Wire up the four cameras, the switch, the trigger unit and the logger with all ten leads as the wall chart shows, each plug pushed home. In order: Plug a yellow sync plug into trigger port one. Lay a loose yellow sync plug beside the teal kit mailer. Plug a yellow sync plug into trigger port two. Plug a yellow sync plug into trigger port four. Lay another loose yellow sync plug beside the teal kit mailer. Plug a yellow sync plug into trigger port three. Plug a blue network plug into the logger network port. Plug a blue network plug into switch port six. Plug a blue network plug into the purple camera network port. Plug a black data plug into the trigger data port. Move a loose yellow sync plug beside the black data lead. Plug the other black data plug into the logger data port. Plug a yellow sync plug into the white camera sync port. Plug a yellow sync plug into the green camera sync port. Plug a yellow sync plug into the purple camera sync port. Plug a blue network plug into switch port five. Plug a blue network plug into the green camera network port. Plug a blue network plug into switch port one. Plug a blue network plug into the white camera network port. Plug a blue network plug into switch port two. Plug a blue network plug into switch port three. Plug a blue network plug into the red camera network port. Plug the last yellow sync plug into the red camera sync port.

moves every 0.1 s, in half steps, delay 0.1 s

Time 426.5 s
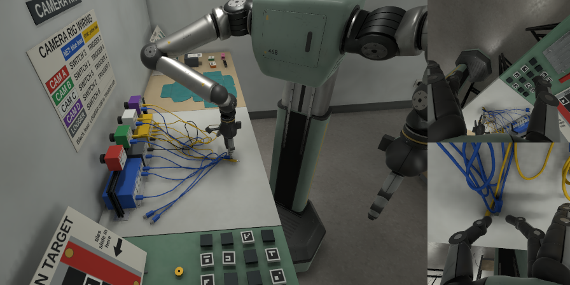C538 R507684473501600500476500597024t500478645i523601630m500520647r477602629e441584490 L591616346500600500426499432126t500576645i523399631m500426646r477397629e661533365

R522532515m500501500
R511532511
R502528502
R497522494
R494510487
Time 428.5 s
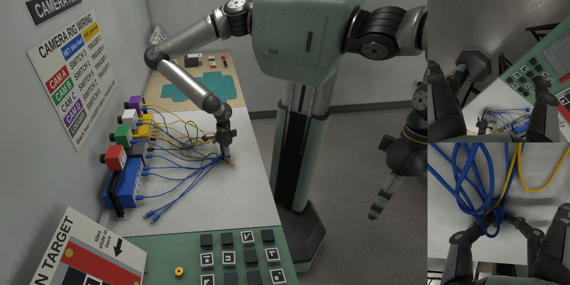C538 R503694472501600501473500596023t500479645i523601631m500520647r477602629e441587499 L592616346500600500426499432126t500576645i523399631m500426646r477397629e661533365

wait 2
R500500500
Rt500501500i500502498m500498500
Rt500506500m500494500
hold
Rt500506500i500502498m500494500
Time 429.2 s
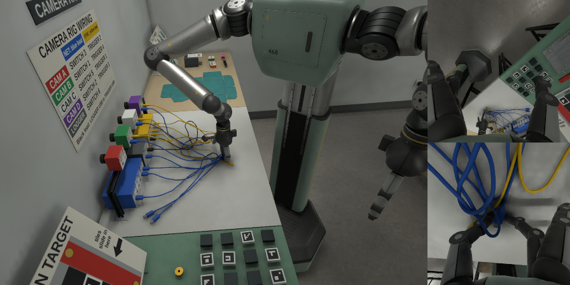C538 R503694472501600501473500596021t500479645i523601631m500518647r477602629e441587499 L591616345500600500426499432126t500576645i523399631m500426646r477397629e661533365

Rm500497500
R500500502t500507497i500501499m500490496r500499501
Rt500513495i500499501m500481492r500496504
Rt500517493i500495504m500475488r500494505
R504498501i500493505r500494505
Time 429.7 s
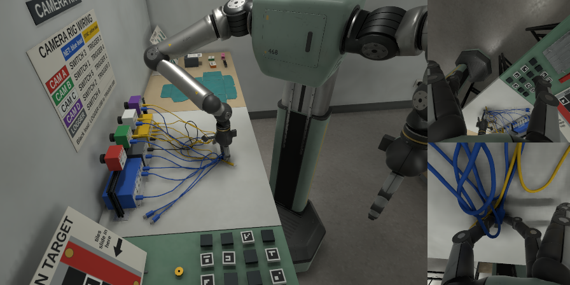C538 R503694472501600501473499596012t500484645i523599632m500514647r477601630e441587499 L592616346500600500426499432126t500576645i523399631m500426646r477397629e661533365

R515496504i500493505r500494505
R527494507i500493505r500493505
R532494512i500493504
R530496516i500493504r500494504
R527498521i500495503r500493504
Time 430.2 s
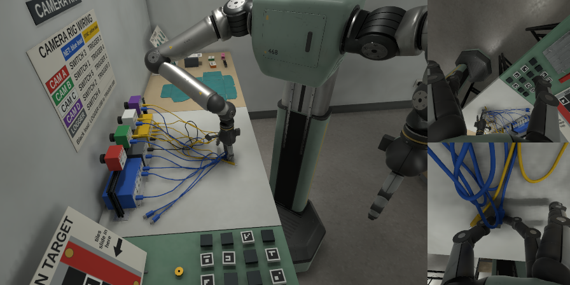C538 R507693473501600501473500596011t500485645i523589640m500514647r477591638e442589495 L591616346500600500426499432126t500576645i523399631m500426646r477397629e661533365

R523500523i500494503r500493504
R517502520e503508496
R512506515r500495502e501506496
R507504509i500497501r500496502
Rt500511495m500482492r500498501
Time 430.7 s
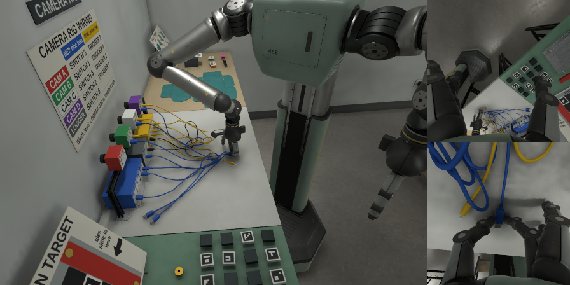C538 R513693478501600501473500596011t500485645i523581644m500514647r477583643e444593494 L592616346500600500426499432126t500576645i523399631m500426646r477397629e661533365

Rt500504499i500501500m500494498r500501499
Rt500499500m500501500r500503499
hold
Rt500499500
Rt500499500m500500499
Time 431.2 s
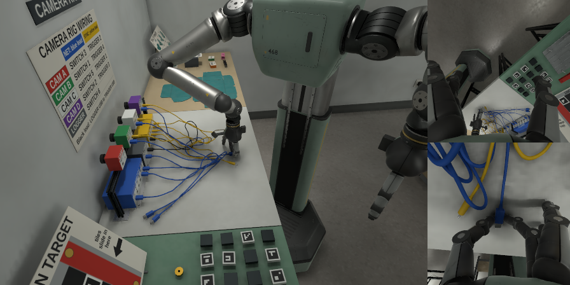C538 R513694478501600501473499596015t500484645i523581644m500516647r477584643e444593494 L592616345500600500426499432126t500576645i523399631m500426646r477397629e661533365

Rt500497500m500502500
Rt500495500i500507496m500505500r500506496
Ri500512493m500504500r500510493
Rt500498500i500516489m500502500r500514490
R498500502i500513490r500512491
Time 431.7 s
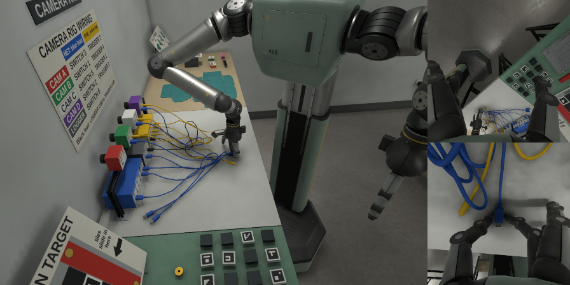C538 R513694478501600501473499596023t500479645i523590639m500520647r477590638e444593494 L592616345500600500426499432126t500576645i523399631m500426646r477397629e661533365

R492500503i500509492r500509493
R484500502i500506495
R482500502i500504497r500503498
R484502504
Rr500501499
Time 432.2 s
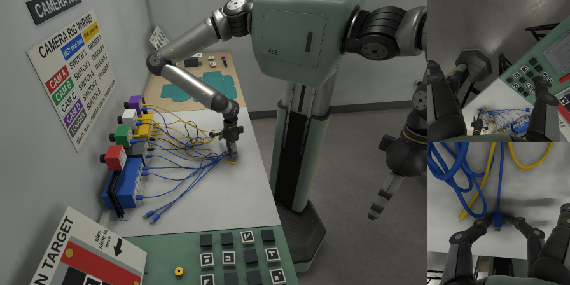C538 R510694478501600501473499596023t500479645i523602629m500520647r477602630e443591496 L592616346500600500426499432126t500576645i523399631m500426646r477397629e661533365

R496500502
hold
hold
hold
R498500500498494500500
R498500500498486500500e501504510
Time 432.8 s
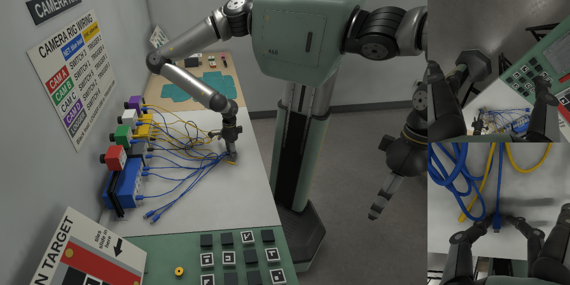C538 R509694478501600501473500596023t500479645i523603629m500520647r477603629e442590498 L592616345500600500426499432126t500576645i523399631m500426646r477397629e661533365

R498500500500482500500e503508512
R498500500500482500500
R498500498500482500500
R500500498500484500500
R500500500500490500500
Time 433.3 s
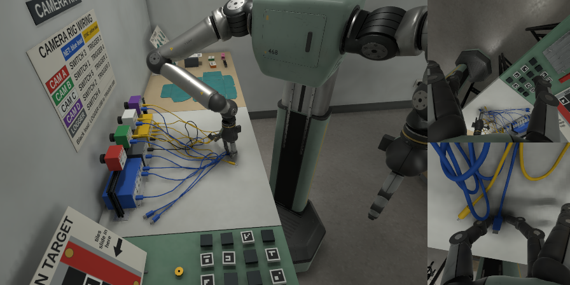C538 R509694477501600500457500590023t500479645i523603629m500520647r477603629e442591500 L591616346500600499426499432126t500576645i523399631m500426646r477397629e661533365

hold
Rt500499500
Rt500502500m500498500
Rt500506500m500495500
Rm500495500
Rt500506500m500494500
Rt500501500m500499500
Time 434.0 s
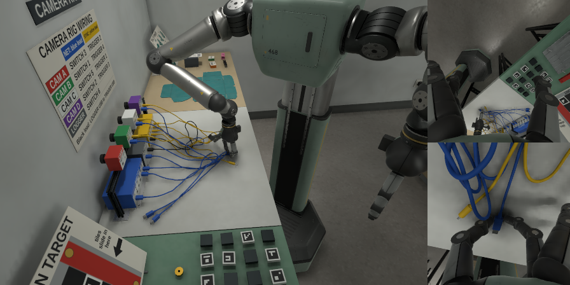C538 R509694477501600500455500589016t500483645i523603629m500516647r477603629e442591499 L592616346500600500426499432126t500576645i523399631m500426646r477397629e661533365

R500500502t500506497i500498502m500491496r500498502
Rt500511495i500494505m500483492r500494505
Rt500515493m500477489
R500496502i500494505r500494505
R500478502i500494505r500494505
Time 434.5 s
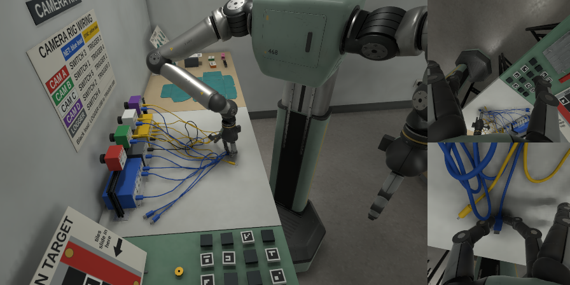C538 R509694477501600500455500589011t500485644i523598633m500514646r477598633e442591499 L591616346500600500426499432126t500576645i523399631m500426646r477397629e661533365

R500462500i500494505r500493505
R502456498500510500500i500493505r500493505
R503456494500522500500i500496503r500493504
R502456486500532500500r500493504
R502458482500536500500
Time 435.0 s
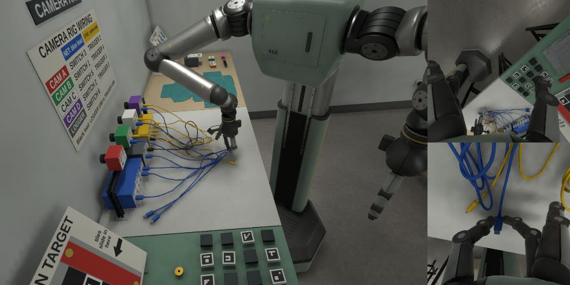C538 R509685476501600500462500593011t500485644i523590639m500514646r477589640e441587497 L591616346500600500426499432126t500576645i523399631m500426646r477397629e661533365

R500470480500538500500r500494503
R498484484502538500500
R496490482500540502500
R496492480500538502500i500499500r500496502
R495492476500538500500
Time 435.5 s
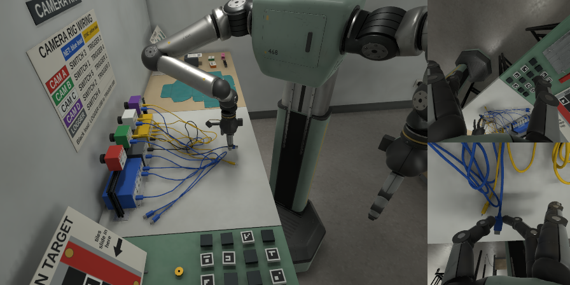C538 R508678471500600500497500600011t500485644i523589640m500514646r477581644e441584490 L592616345500600500426499432126t500576645i523399631m500426646r477397629e661533365

R495492476500538500500e499480478
R495492478500538500500i500496502e498470470
R493492479500538500500i500494503e499476478
R491492475500540500500e497484490
R489492477500538500500i500495503
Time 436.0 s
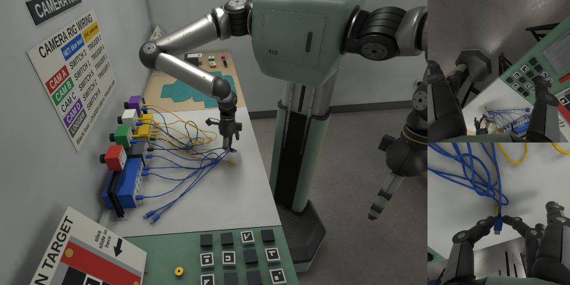C538 R507676465500600500529500596011t500485644i523586641m500514646r477578645e441579485 L592616345500600500426499432126t500576645i523399631m500426646r477397629e661533365

R487492477500538500500i500495502
R485494476500538500500
R481496476500538500500
R479496478500538500500
R475496481500538500500
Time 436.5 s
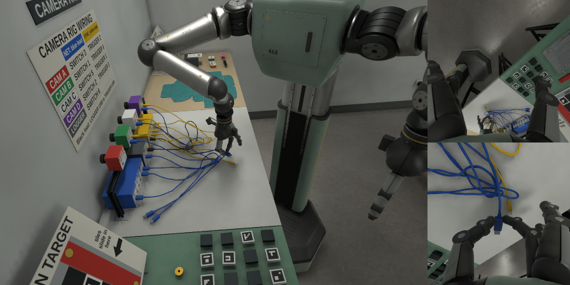C538 R503675457500600500564500576011t500485644i523578645m500514646r477578645e441577485 L592616345500600500426499432126t500576645i523399631m500426646r477397629e661533365

R473498481498538500500
R468500482498538500500
R462502483500538500500
R457502481500538500500
R457502481500538500500e492488519
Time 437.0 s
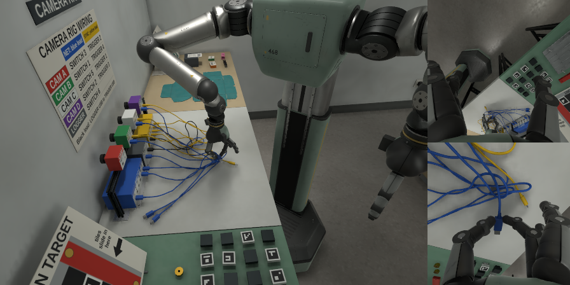C538 R496674452500600500585500552011t500485644i523578645m500514646r477578645e439575489 L592616345500600500426499432126t500576645i523399631m500426646r477397629e661533365

R457502481500538500500e494488515
R455502479500540500500
R457502479500538500500
R457502479498538500500
R457502481498538500500
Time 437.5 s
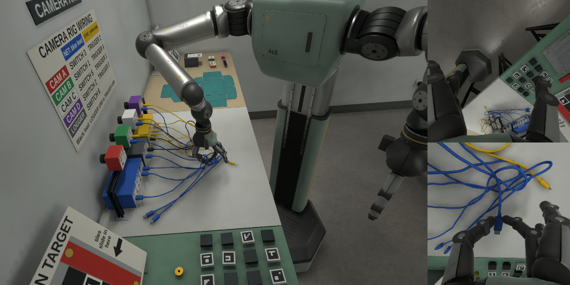C538 R484675446500600500599500517011t500485644i523578645m500514646r477578645e438573494 L592616345500600500426499432126t500576645i523399631m500426646r477397629e661533365

R457502481500538500500
R457502481500538500500
R457502481500538500500
R457502481500538500500
R459502481500538500500
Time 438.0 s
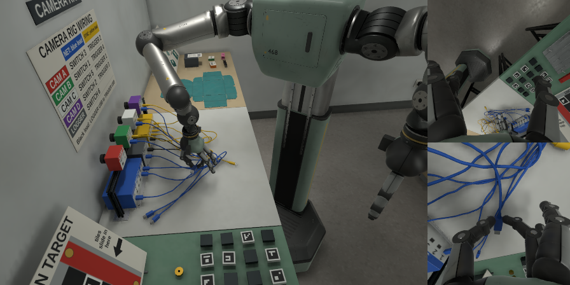C538 R471676439500600500598500478011t500485644i523578645m500514646r477578645e437573496 L591616346500600500426499432126t500576645i523399631m500426646r477397629e661533365

R461502481498538500500e500498498
R464502482498540500500e501498494
R462504483500540500500
R464504482500538500500
R457506481500538500500
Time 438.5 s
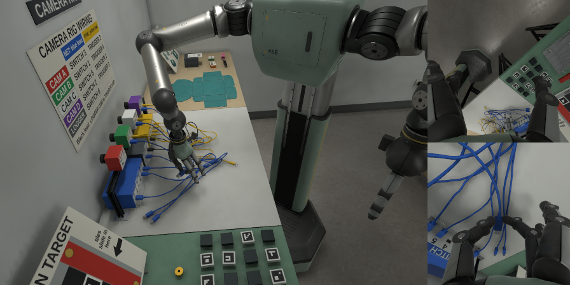C538 R460678434501600500583499444011t500485644i523578645m500514646r477578645e437573496 L591616346500600499426499432126t500576645i523399631m500426646r477397629e661533365

R451506478498538500500
R451508476498538500500
R453508478500538502500
R457508479500538502500
R459508479500538500500
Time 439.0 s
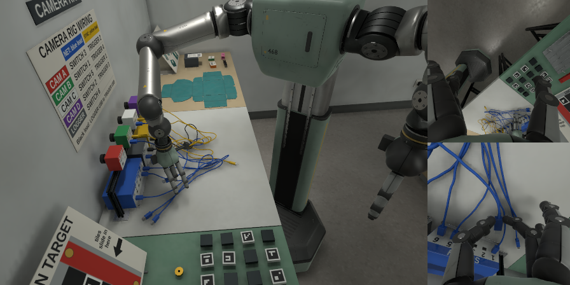C538 R447680427500600500557500418011t500485644i523578645m500514646r477578645e438575493 L591616346500600499426499432126t500576645i523399631m500426646r477397629e661533365

R457510479498538500500
R459508481498538500500
R466508486500534500500
R470508488500530500500
R468512490498522502500
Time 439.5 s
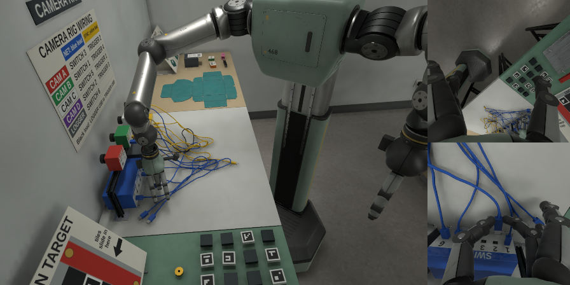C538 R436683422500600500526500403011t500485644i523578645m500514646r477578645e440578488 L591616346500600499426499432126t500576645i523399631m500426646r477397629e661533365

R467516492498512502500
R471520498
R476520501
R486512502500500500500
hold
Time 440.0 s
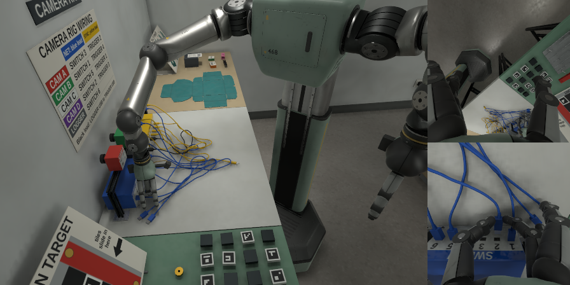C538 R428687420499600499515499401011t500485644i523578645m500514646r477578645e442581484 L591616346500600499426499432126t500576645i523399631m500426646r477397629e661533365

R500498502500500500500
hold
hold
hold
R496498502498496502500
R492496503498494502500
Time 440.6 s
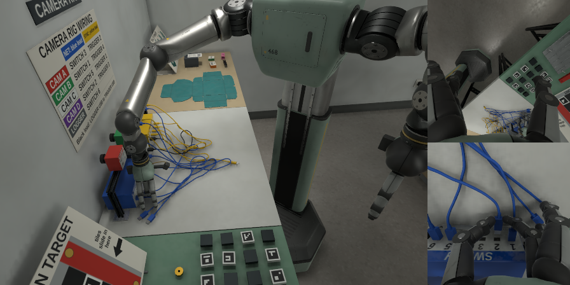C538 R428688420499600499516500401011t500485644i523578645m500514646r477578645e442581483 L591616346500600500426499432126t500576645i523399631m500426646r477397629e661533365

R489496505496492502500
R489496505496492502500
R491498505498494502500
R490498503
R490498501
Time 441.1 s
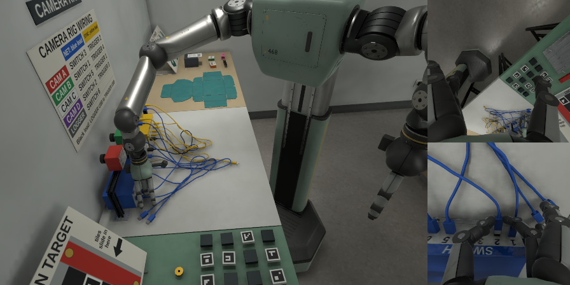C538 R425687420498600497522498402011t500485644i523578645m500514646r477578645e441580485 L591616346500600499426499432126t500576645i523399631m500426646r477397629e661533365

R490498501
R490500501
R488502503
hold
R492500501
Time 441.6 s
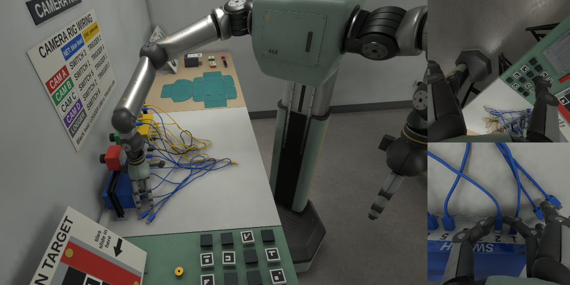C538 R423688421498600498522498402010t500485644i523578645m500514646r477578645e442580485 L592616346500600499426499432126t500576645i523399631m500426646r477397629e661533365

hold
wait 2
Rt500516493m500475487
Rt500523488i500501500m500465478r500501499
R494498499t500524487m500464477
R490500497i500499500r500500499
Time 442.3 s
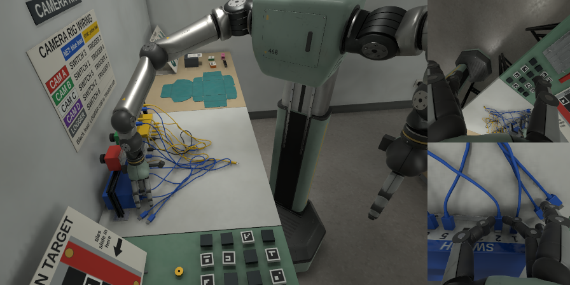C538 R422688420498600498522498402010t500486644i523579645m500513645r477578645e442580484 L592616346500600500426499432126t500576645i523399631m500426646r477397629e661533365

R486500498r500499500
R482498498
R477498497
R475500497
hold
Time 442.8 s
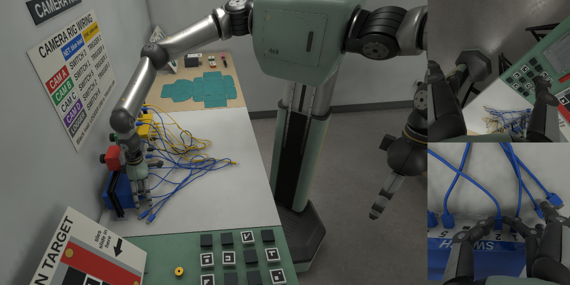C538 R421688420499600498523498403009t500486644i523577645m500513645r477578645e442580483 L592616346499600499426499432126t500576645i523399631m500426646r477397629e661533365

hold
hold
hold
hold
R490500499 L475498493500504500500
R496500499t500519491m500472485 L449498482500508500500
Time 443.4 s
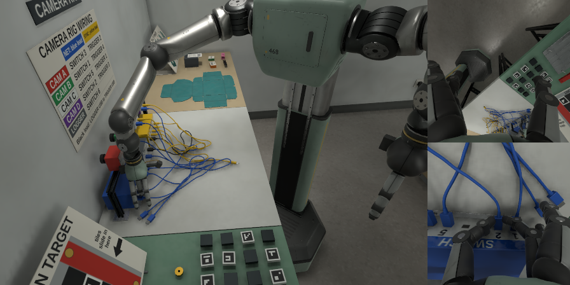C538 R420688420498600498522498403009t500486644i523577645m500513645r477578645e442580483 L592616345499600500426499432126t500576645i523399631m500426646r477397629e661533365

R498500498t500507497m500490496 L426498471500510500500
R500500498t500499500m500500501 L413496465500512500500
Rm500501500 L409496463500514500500
R500498500 L409496463498514500500e399468480
R506482501 L409496463498514500500e400472486
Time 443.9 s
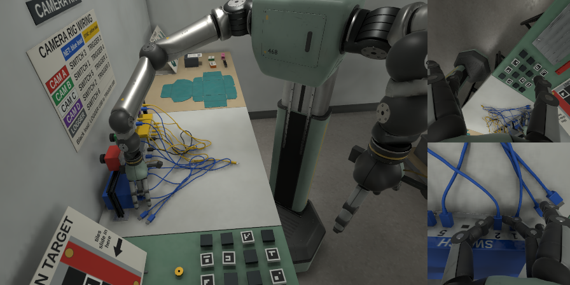C538 R421687420498600498522498402013t500483644i523577645m500513646r477578645e442580484 L570616336500600500419500441126t500576645i523399631m500426646r477397629e640523358

R518464500t500499499i500503499m500504500r500503499 L411496465498514502500
R539456493500496500500t500498499m500504500 L411496465500512502500
R551460490500492500500t500497500i500510495r500510495 L415496464500512500500
R541476487500480500500t500497501i500516491m500503501r500513492 L421496467498512500500
R520490485502468500500t500497501i500516490m500502501r500514492 L432498472498510502500
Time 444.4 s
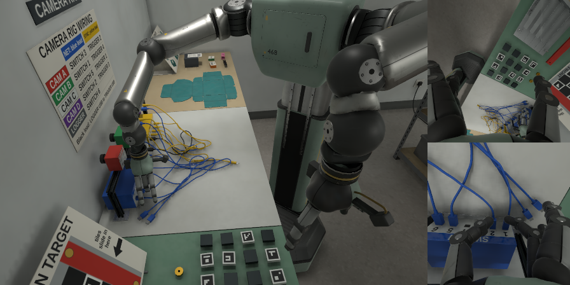C538 R427680418497600497525498403018t500481644i523581643m500517646r477582643e440577486 L547615326501600501413501450126t500576645i523399631m500426646r477397629e613519356

R510498481502464500500i500513491m500502501r500511493 L449498480498508502500
R507500477502464500500i500509493r500509493 L464498486498506502500e458516499
R507502477500464500500r500507494 L485498494e475516497
R509500475500462500500i500503497 Le486510498
R509500475502462500500 L502496502500500500500
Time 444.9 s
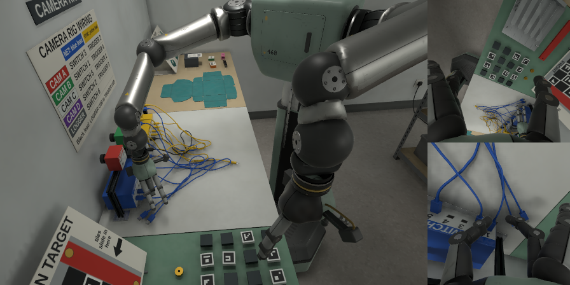C538 R430679413499600498554499416023t500479645i523601631m500519647r477599632e442576480 L534616321500600500410500456126t500576645i523399631m500426646r477397629e599522356

R507500473502464500500i500501499e519492455 L502496502
R507502475500464500500e516492454
R505502473500464500500 L502500502
R507502475500464500500
R507502475500464502500
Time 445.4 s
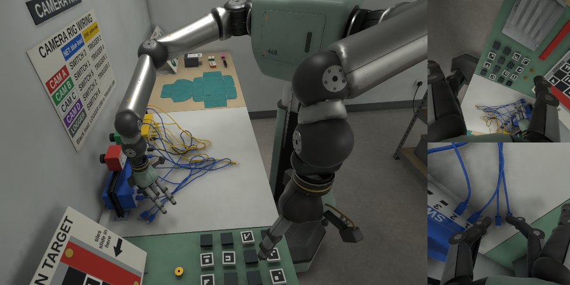C538 R432680404500600499582499443023t500479645i523602629m500520647r477602629e445574471 L534615321500600500410500457126t500576645i523399631m500426646r477397629e599522356

R507502475500464502500
R507502475502464500500
R507500477502466500500
R505500479500472500500
R504500485500478500500
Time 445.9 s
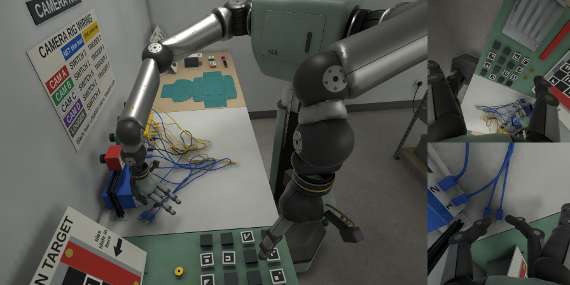C538 R433681397500600500596500473023t500479645i523602629m500520647r477602629e451573461 L535615321500600500410500457126t500576645i523399631m500426646r477397629e599522356

R503500494500484500500
R504498498
hold
hold
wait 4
L504498503
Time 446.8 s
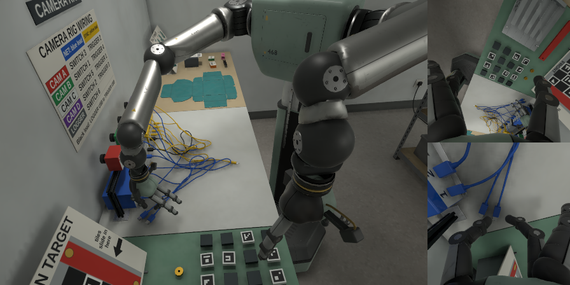C538 R434681395500600500598500482023t500479645i523602629m500520647r477602629e453573458 L535615321500600500410500456126t500576645i523399631m500426646r477397629e599522356

hold
hold
hold
R500516502t500501500m500499500
R500534502
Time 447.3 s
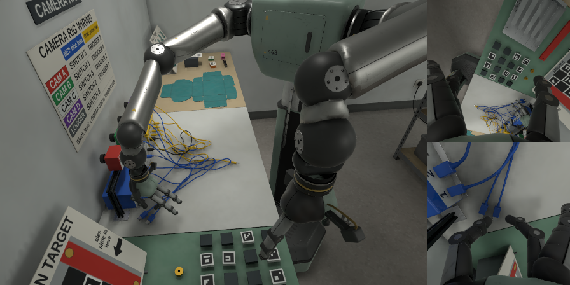C538 R434682395500600500598500482023t500479645i523602629m500520647r477602629e453573458 L535615321500600500410500456126t500576645i523399631m500426646r477397629e599522356

R500538502
R500532502
R502526502
R504524503
R500518504
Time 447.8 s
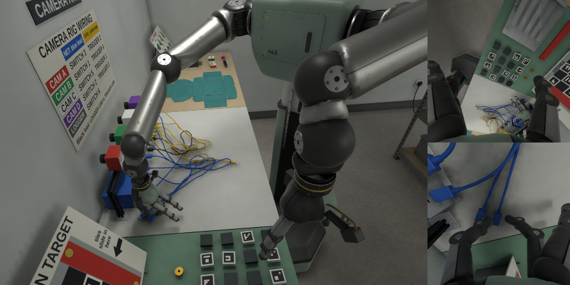C538 R433691395500600500598500482021t500480645i523602629m500519647r477602629e458580454 L535615321500600500410500457126t500576645i523399631m500426646r477397629e599522356

R500516504
R502508504
hold
Rt500499501m500501500
hold
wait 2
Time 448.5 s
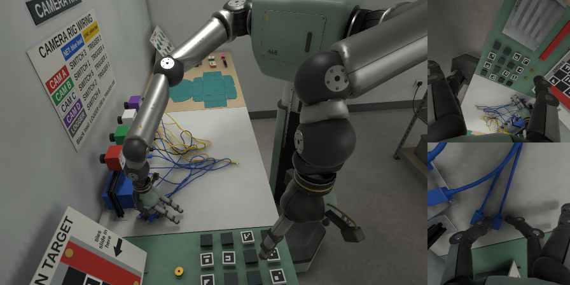C538 R433694395500600500598500482022t500480645i523602629m500519647r477602629e460582453 L535615321500600500410500456126t500576645i523399631m500426646r477397629e599522356

Rt500501500m500498500
Rt500505500m500495500
hold
R502500504500498500500t500505500m500495500
Rt500501500m500499500
Rt500505498i500498502m500491497r500499501
Rt500510496i500496504m500483493r500495504
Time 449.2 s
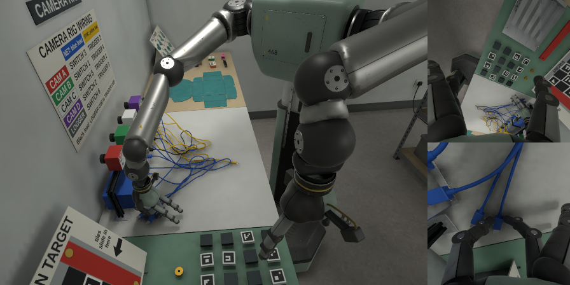C538 R433694395500600500598500482015t500483645i523602629m500515647r477602629e460582453 L535615321500600500410500457126t500576645i523399631m500426646r477397629e599522356

Rt500514493i500494505m500478489r500494505
R505496505t500514494i500494505r500494505
R507480505t500514494i500494505m500479490r500494505
R509462505500502500500i500493505r500493505
R509454509500506500500i500493505r500493504
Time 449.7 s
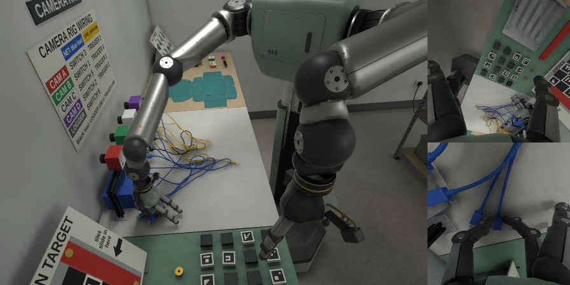C538 R434693395500600500598500483011t500485644i523596635m500513646r477595635e459581454 L535615321500600500410500456126t500576645i523399631m500426646r477397629e599522356

R506460517500510500500i500494504r500493504
R501466526500522500500i500494504r500493504
R496472535500532500500r500493504
R491476539500536498500r500493504
R490480546500536498500r500494503
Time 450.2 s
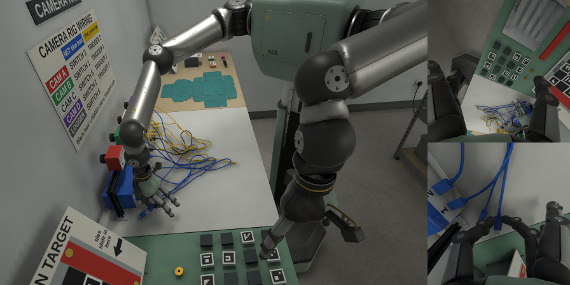C538 R434683399499600500594501467011t500485644i523586642m500513646r477584642e450575463 L535615321500600500410500456126t500576645i523399631m500426646r477397629e599522356

R493486541500538500500
R495492537500538500500e485498528
R494496535500536500500
R493496537500536500500
R493498539502538498500
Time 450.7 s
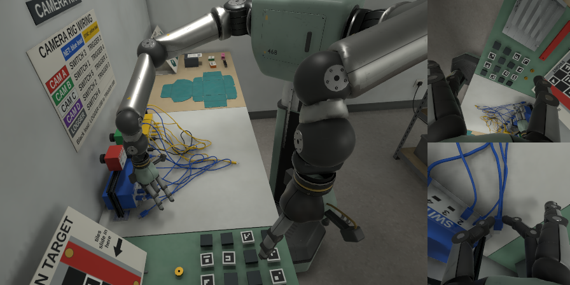C538 R432680410499600500577500436011t500485644i523585642m500513646r477579645e444574475 L535615321500600500410500457126t500576645i523399631m500426646r477397629e599521356

R493498539500538498500
R493498541500538500500
R493496541500536500500
R493496539500536500500
R493498537500536500500
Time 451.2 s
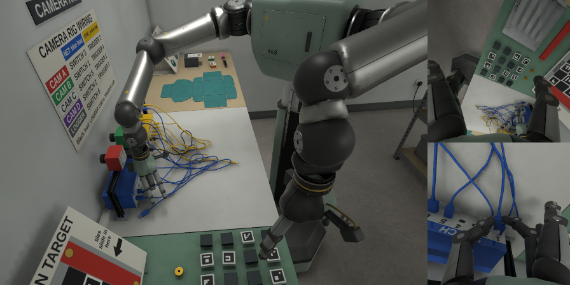C538 R430680420500600500550500413011t500485644i523585642m500513646r477579645e440575486 L535615321500600500410500457126t500576645i523399631m500426646r477397629e599522356

R496500531500534500500
R497502523500528500500
R497514521502518500500
R494526517500510500500
R495530511
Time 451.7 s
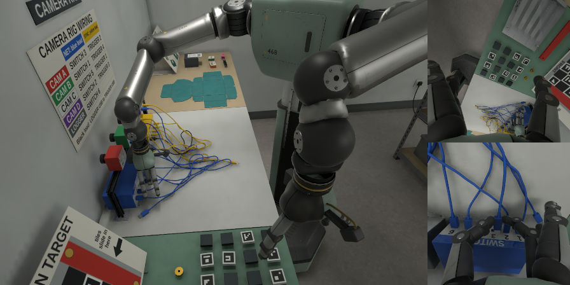C538 R428681428500600500524500403011t500485644i523585642m500513646r477579645e439577493 L535615321500600500410500456126t500576645i523399631m500426646r477397629e599522356

R499528504
R500516502
R502504500
hold
hold
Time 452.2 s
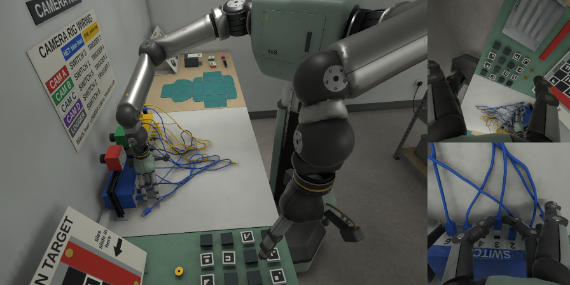C538 R427687429500600500523500403011t500485644i523585642m500513646r477579645e440580493 L535615321500600500410500457126t500576645i523399631m500426646r477397629e599522356

hold
R500498502
R496498500
R492498499
R492500499498500498500
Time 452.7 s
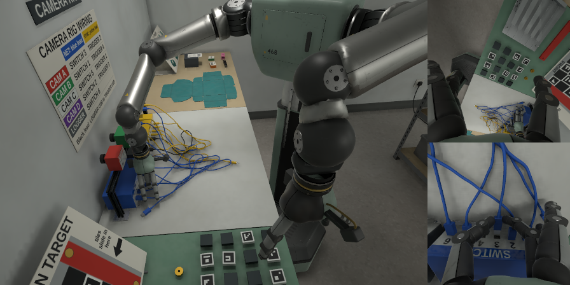C538 R426687429500600500523500403011t500485644i523585642m500513646r477579645e440580493 L535615321500600500410500456126t500576645i523399631m500426646r477397629e599522356

R492500499
R490498501
R492498501
R492498501
R492498501
